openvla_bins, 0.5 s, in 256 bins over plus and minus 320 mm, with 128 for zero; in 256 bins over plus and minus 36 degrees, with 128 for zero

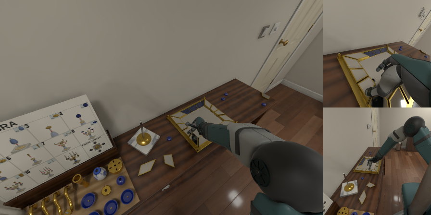R 181 124 797, -34 49 80, 49 -63 60, 39, tips 15 10 125, 16 84 126, 7 43 74. Base. Head 57 46. Camera 1514, 0 -70 -72

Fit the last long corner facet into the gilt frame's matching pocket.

93 151 107 123 103 72 104 128 128 128 128 128 128 128 128 128 128 128 128 128 128
